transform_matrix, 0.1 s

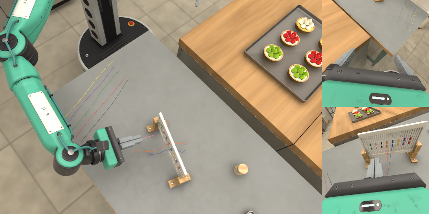R 735 -490 109, 34 85 -40, 93 -37 0, 1. L 452 26 135, 39 -65 -65, -84 -55 4, 110. Camera 883 -610 828, -22 32 -92, 72 70 7
right matrix: 0.150 0.929 0.339 0.735 0.371 -0.371 0.851 -0.490 0.916 -0.002 -0.401 0.109; gripper: 0.001
left matrix: 0.383 -0.837 0.391 0.452 -0.533 -0.545 -0.647 0.026 0.755 0.039 -0.655 0.135; gripper: 0.110

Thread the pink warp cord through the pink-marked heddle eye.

right matrix: 0.155 0.919 0.362 0.742 0.355 -0.394 0.848 -0.482 0.922 -0.003 -0.387 0.110; gripper: 0.005
left matrix: 0.382 -0.837 0.392 0.451 -0.532 -0.546 -0.647 0.026 0.756 0.039 -0.654 0.135
